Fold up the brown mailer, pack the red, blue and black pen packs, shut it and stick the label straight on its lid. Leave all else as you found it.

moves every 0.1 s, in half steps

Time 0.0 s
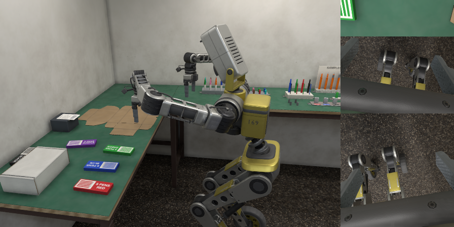C523 R527628626500600500539500592110e585585667 L460637559500600500539500592110e481591490

hold
R500494500 L500494500
R500480500e500482500 L500480500e500482500
R500466500e500464500 L500466500e500464500
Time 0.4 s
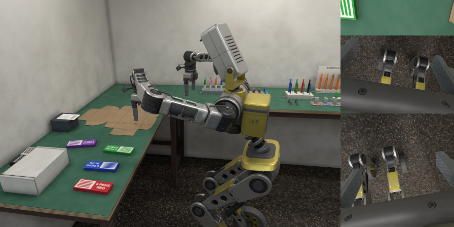C523 R527625626500600500539500592110e585583667 L460633559500600500539500592110e481590490

R500462500e500458500 L500460500e500458500
R500468500e500464500 L500468500e500464500
R500480500e500478500 L500482500e500480500
hold
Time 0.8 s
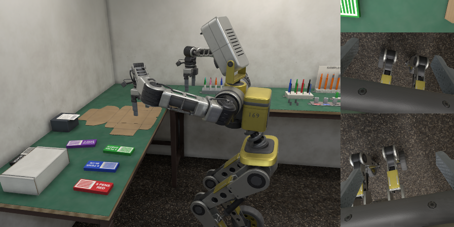C523 R527619626500600500539500592110e585575667 L460628559500600500539500592110e481582490

L500500500
hold
hold
R500500500
B501500497
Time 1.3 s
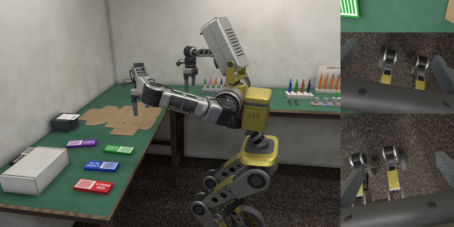C523 R527619626500600500539500592110e586576667 L460628559500600500539500592110e481583490

B503500488
B506500475
L499500502 B510500462
R501500503 B513499452
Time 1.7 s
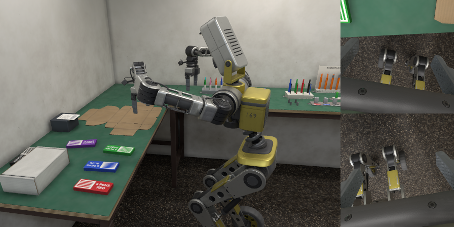C523 R531619631500600500546500589110e592576668 L459628568500600500546500589110e475583499

L499500502 B515499443
R502500501 L501500503 B517499435
B518499429
B519499426
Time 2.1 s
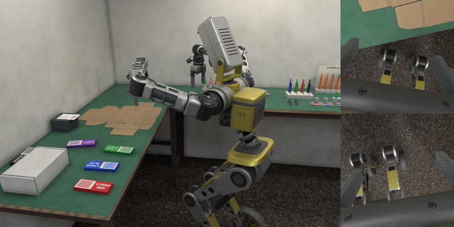C523 R542619643500600500562500579110e610576668 L460628596500600500562500578110e462582525

B519499424
B519498425
B519498428
B518499433
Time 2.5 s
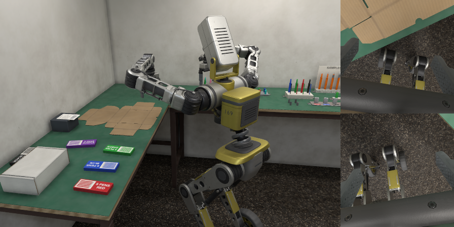C523 R559619655500600500578500562110e630576663 L468628627500600500578500562110e454583557

R500500500 B516500439
B513499447
B511499458
R500500500 B508500469
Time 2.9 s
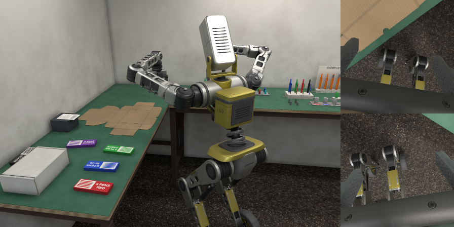C523 R572619660500600500587500549110e643576657 L478628648500600500587500549110e452583581

L499500497 B505500481
hold
R498500499 L498498499 B508500501
L498500499 B520500505
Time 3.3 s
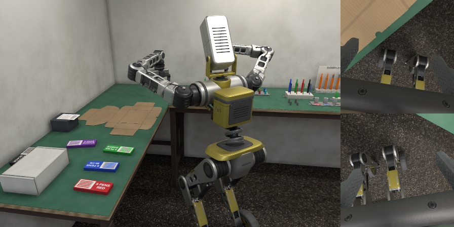C523 R574619662500600500589500546110e645576656 L480627652500600500589500546110e452582587

B533500507
B544501509
B553501511
B559501512
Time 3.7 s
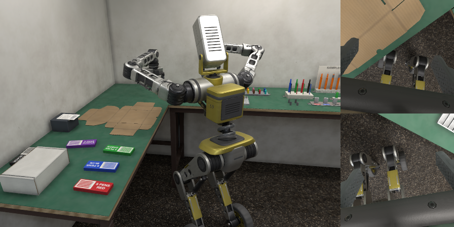C523 R563619678500600500588500548110e634576674 L468628666500600500588500548110e443583599

B562500512
B562500512
B559501512
B552501511
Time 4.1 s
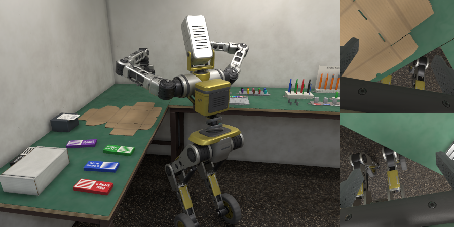C523 R545620702500600500586500551110e617576701 L452628687500600500586500551110e429583619

B544501509
B533500507
B521500505
hold
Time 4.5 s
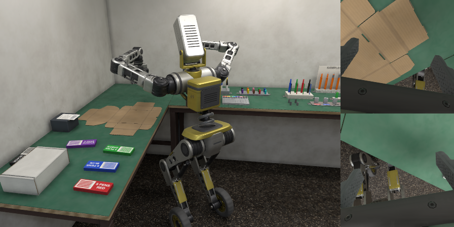C523 R535620715500600500585500553110e606576715 L441628698500600500585500553110e420583629

B500500506
B497500515
B497500526
L498500499 B497500537
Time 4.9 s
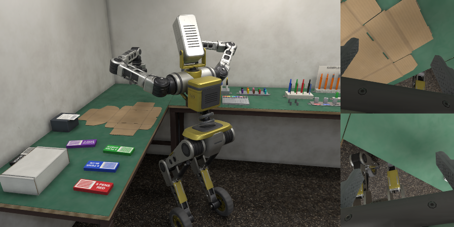C523 R531619714500600500582500557110e602576718 L438628693500600500582500557110e420583624

B496500547
R498500499 L499500497 B495500555
L499500497 B494499562
B494499568
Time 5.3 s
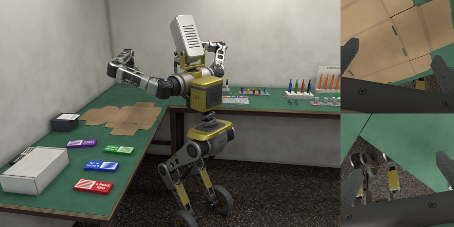C523 R516619710500600500572500570110e586576726 L428628674500600500572500570110e421583602

B493499573
R498500499 L498500499 B493500576
B492500578
B492499578
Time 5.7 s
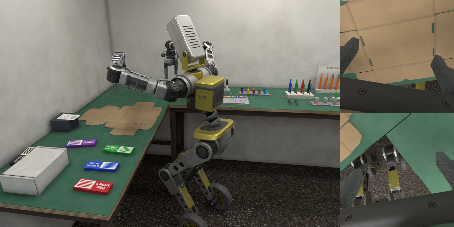C523 R496619701500600500554500584110e561576731 L419628645500600500554500584110e429583574

B493499576
B493500573
B493500569
B494500563
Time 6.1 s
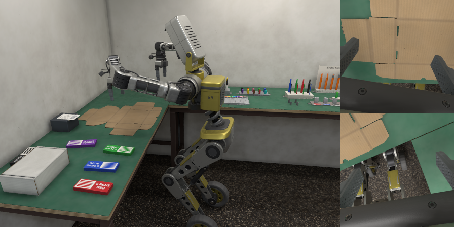C523 R480619687500600500534500594110e536576732 L417628615500600500534500594110e443583548

B495499555
R499500502 B496499547
L501500503 B496500537
B497500527
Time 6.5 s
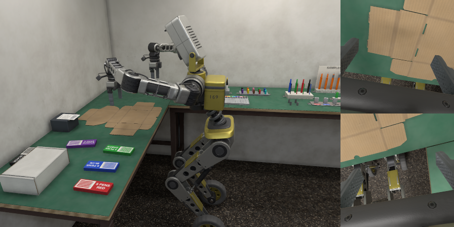C523 R471619677500600500519500598110e520576729 L420628596500600500519500598110e454583534

R502500501 B498500516
R503500503 L499500502 B500500507
R501500503 L499500502
hold
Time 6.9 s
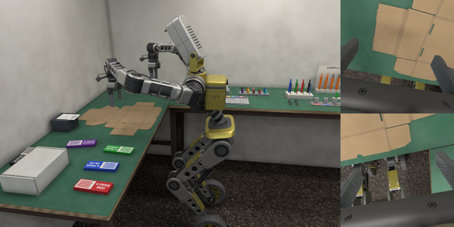C523 R470619675500600500516500599110e517576728 L420628593500600500516500599110e457583531

hold
hold
hold
L499500502502502501500
L499500504502506501500
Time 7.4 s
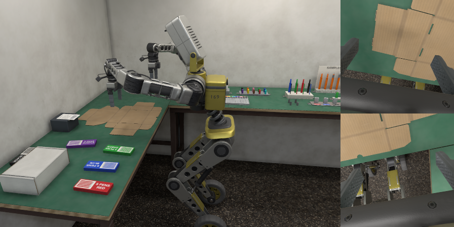C523 R469619675500600500516500599110e517576728 L420628593500600501518499598110e457583531

L496500505503508503500
L493500506505512504500
L493500508507516505500
L492500510506520507500
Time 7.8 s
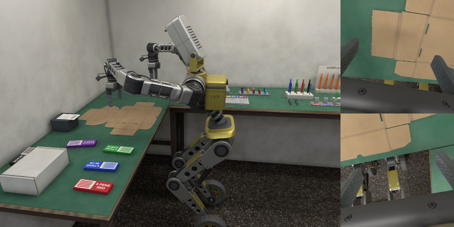C523 R469619675500600500516500599110e517576728 L419628595497600505528496596110e457584531

L493500512507522509500e502498494
L490500515509526510500e505496493
L488498514509530510500e503500493
L487496516510532513500e501504492
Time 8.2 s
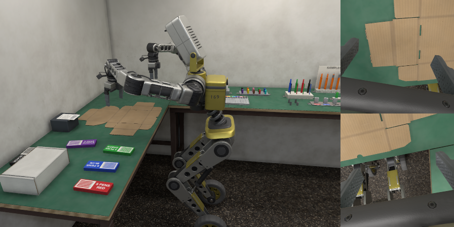C523 R469619675500600500516500599110e517576728 L417627598491599512548493588110e457583530

L486494520510536517500e501506492
L485494522510538519500e504504491
L485492522510542519500e504502491
L484488524510544523500e505502487
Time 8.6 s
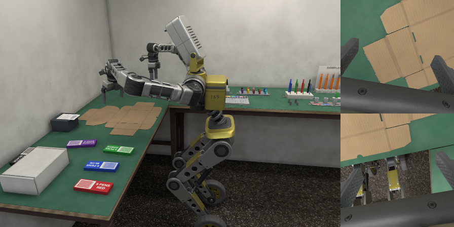C523 R469619675500600500516500599110e517576728 L413626603483595524573496569110e458584528

L483488526510546528500e503508486
L483484526510548530500e503508488
L485480526508550533500e505504487
L484476528507552537500e505504487
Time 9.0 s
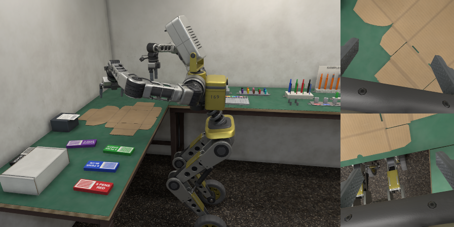C523 R469619675500600500516500599110e517576728 L410622609473588539592512538110e459585525

L484474528505552541500e505506487
L487472527504552545500e506506485
L489468528502554548500e506506485
L489462528503554553500e506506485
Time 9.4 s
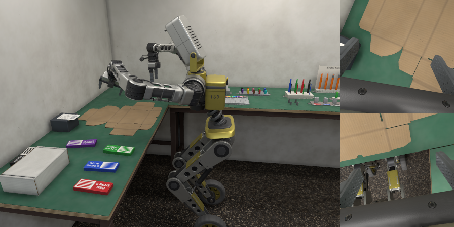C523 R469619675500600500516500599110e517576728 L407615615463575555590544500110e460587522

L490458526501552556500e507508483
L494456526500550560500e506508485
L495452524497548566500e505510487
L495450524495546571500e509506484
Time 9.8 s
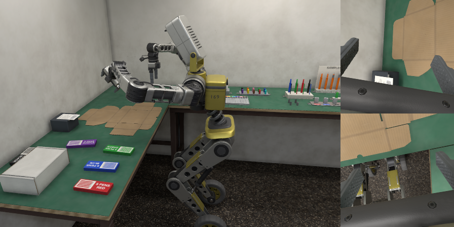C523 R469620675500600500516500599110e517576728 L406605621456555571554579472110e461588519

L494446521493544577500e508504486
L490444520493540583500e504510489
L486444520492536591500e501514492
L478446523486530604500e496516500
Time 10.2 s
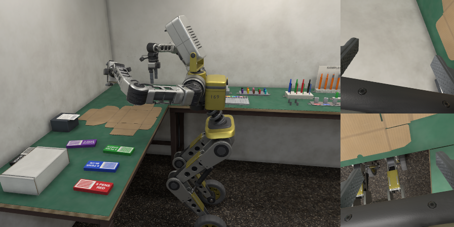C523 R469619675500600500516500599110e517576728 L403593625450528582485591460110e462590516

L470458527484524610500e493512508
L468482530483520601500e486512518
L474506533483516586500e481516525
L486528535479518574500
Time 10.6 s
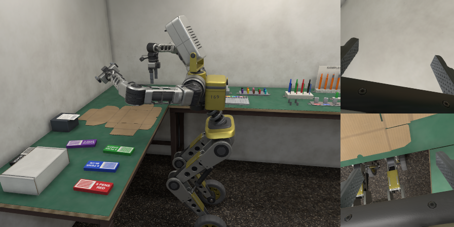C523 R469619675500600500516500599110e517576728 L398591632453502588425551459110e459593520

L499544540477522564500
L509554542476524559500
L520564540474528559500e481524531
L535568536471534557500e484518528
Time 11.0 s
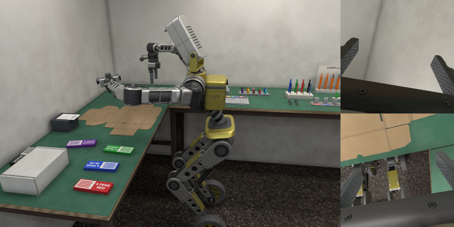C523 R469619675500600500516500599110e517576728 L401603641472501596404503472110e455596527

L546570531470540555500e487512527
L555566524470542553500e491504522
L559564515468544552500e493502519
L561558505468548552500e493502519
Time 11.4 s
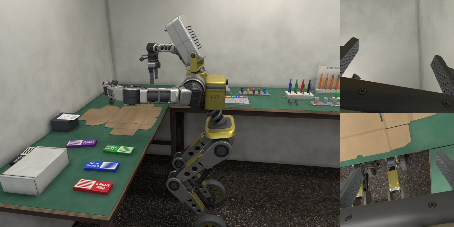C523 R469619675500600500516500599110e517576728 L413618645501517598408461508110e453598532

L559554491468550552500e494500515
L555552481467548549500e499494508
L546548471468546548500e500492506
L535544460467546545500e500492504
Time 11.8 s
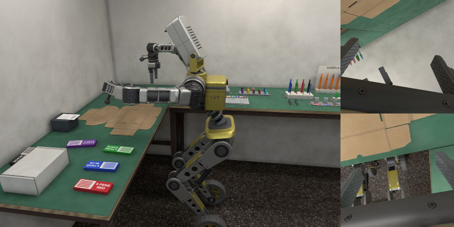C523 R469619675500600500516500599110e517576728 L424629640524544587438438548110e453597534

L524540451466544542500e497494507
L513538447465540540500e501492503
L504534441466536536500e498492506
L494528439465532533500e502492501
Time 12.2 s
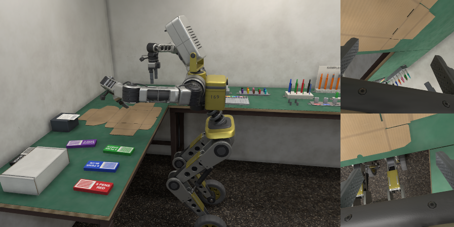C523 R469619675500600500516500599110e517576728 L426636628529571564476441577110e453596535

L487524437464528531500e501490503
L482518437465524529500e502490501
L478512437466520525500e499496504
L477508439467518523500e499498504
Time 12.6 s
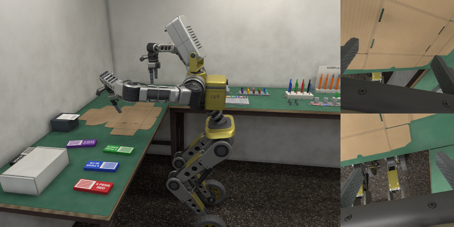C523 R469619675500600500516500599110e517576728 L422640614520590538501461592110e453594535

L475504443468514520500e502494501
L475498445471512519500e502490501
L475496449474510517500e503492499
L477494454475508514500e502496501
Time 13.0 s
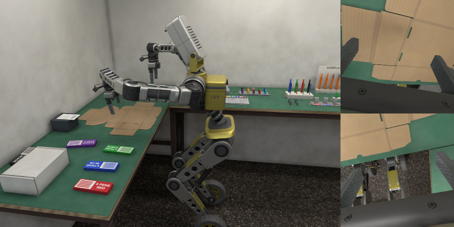C523 R469619675500600500516500599110e517576728 L416640602509598517514482597110e453593535

L481492460478504511500e499498504
L484490465481504510500e499500502
L487492469484504509500
L488494476489502506500
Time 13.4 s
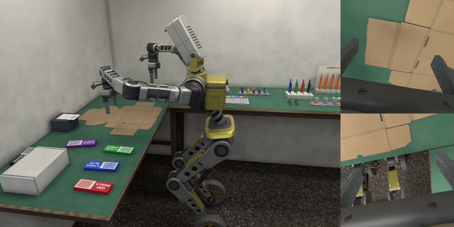C523 R469619675500600500516500599110e517576728 L412638595502600504518496598110e453592535

L492494482491500505500
L494496487492500503500
Le499504502
L498500499
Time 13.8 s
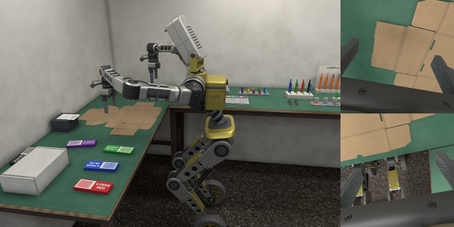C523 R469619675500600500516500599110e517576728 L411637593500600500518500598110e453592535

hold
hold
R465524516500500500460 L494510504500500500460
R429548532500500500460 L487522506500500500460
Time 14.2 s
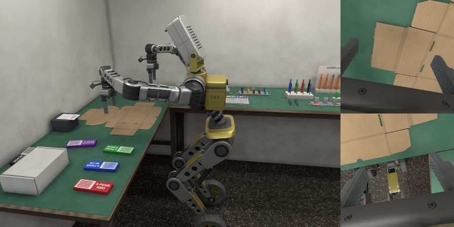C523 R465623677500600500516500599077e515577728 L410638593500600500518500598096e453592536

R415558539500500500460 L483530506500500500460
R416556538500500500460e465516490 L485528505500500500460
R418556538500502500460e463514485 L484526507500500500460
R415558539501502503470 L484528507500500500460
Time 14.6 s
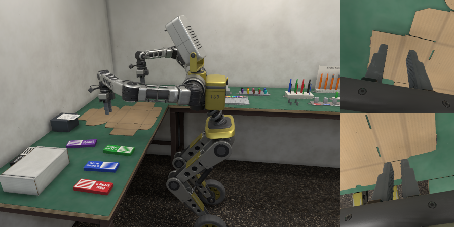C523 R447635686501600500517500598000e507581726 L407645595500600500518500598016e452595539

R415558539 L484528507
R416556538 L484526507
R416556538 L484526507
R419554536 L485526505
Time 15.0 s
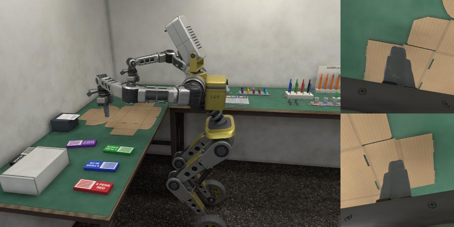C523 R429648695501600500517500598000e497587721 L403651596500600500518500598000e451598542

R434544530 L487520506
R452532522 L492514503
R474516511 L496508500
hold
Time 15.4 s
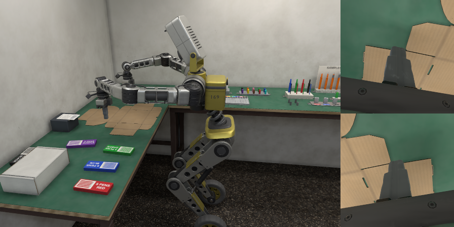C523 R420653699500600500517500598000e490592716 L402653597500600500518500598000e450600544

hold
hold
R496540500500502500500e491508494 L498540506
R494578500 L496578511
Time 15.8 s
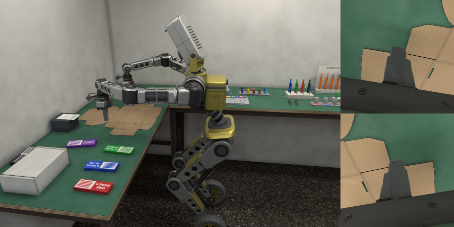C523 R420659699500600500518500598000e490592716 L402659598500600500518500598000e450601544

R496586499 L496584511
R500566496 L499564508
R500540494 L502540505
R499518493 L501520507
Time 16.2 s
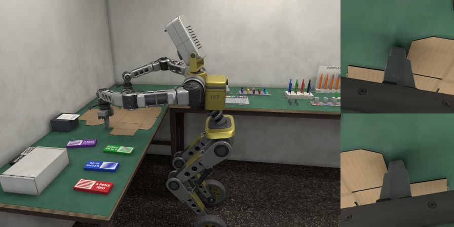C523 R420671698500600500518500598000e487599715 L401671599500600500518500598000e450608546

R497506490 L502506512
R498504484 L504504517
R497502481 L504502517
hold
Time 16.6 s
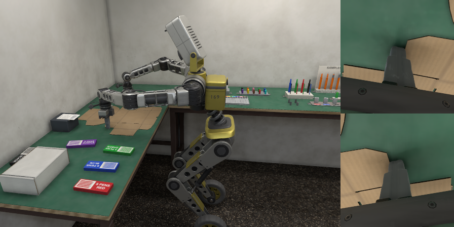C523 R419671696500600501518499598000e487599714 L402671601500600499517501599000e449609548

R497500490 L501500509
R497496490 L501496509503502499500
R498484488493498501500 L503484510509502499500
R499470487486500503500 L504470510513500499500
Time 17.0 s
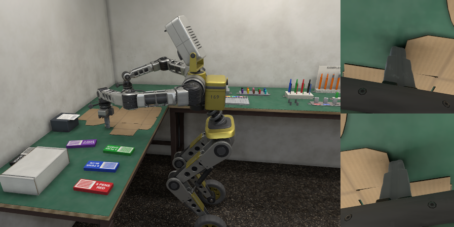C523 R419669696499600499518501598000e487598715 L402669601500600502517498598000e450608547

R497458480481500503500 L506458517519500497500
R496452473480502503500 L506452528520498497500
R493450458480504503500 L507450542519496497500
R494462457482504501500 L508460544517496496500
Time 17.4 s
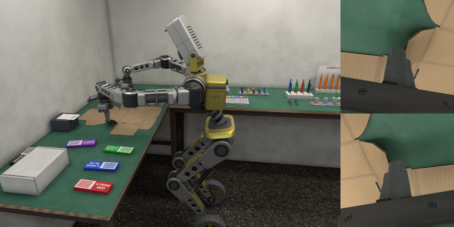C523 R418659691497599486521514597000e489596717 L403659606502599514515486598000e450605545

R502508501 L500508500
R509554549 L492554449505500498500
R508568544492502499500 L494566457508498497500
R503550514487506501500 L499550487514494497500
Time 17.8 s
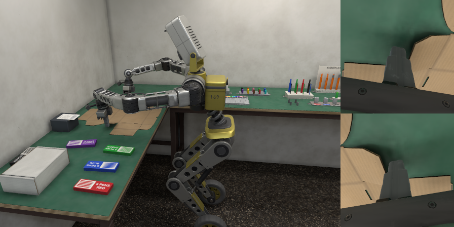C523 R420668697497598480522520595000e491601719 L402668600504598520513480597000e451610539

R500524489480508503500 L504524512519492495500
R496502479476510501500 L503502519524490494500
R496478477474510500500 L504478523526490493500
R498458473474510500500 L507458526525492493500
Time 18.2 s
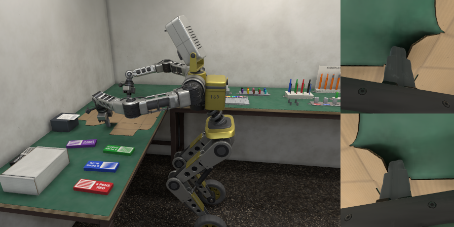C523 R419667693493593463529537588000e493605721 L402667604507593537505462593000e452614536

R494446457487504501500e499476497 L508446544
R490444438502498501500 L510444562497500501500
R487462419515494500500 L513462581486506503500
R486492411520492499500 L514490589481508505500
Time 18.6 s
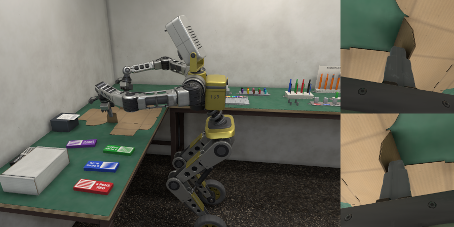C523 R416658678494594466527534590000e490599718 L405657619507594534507466594000e450609544

R485524414520492499500 L513524585480508507500
R489548431520494499500 L511548569480506507500
R492560460520492497500 L505560541481508505500
R495558485520492497500 L500558515481508505500
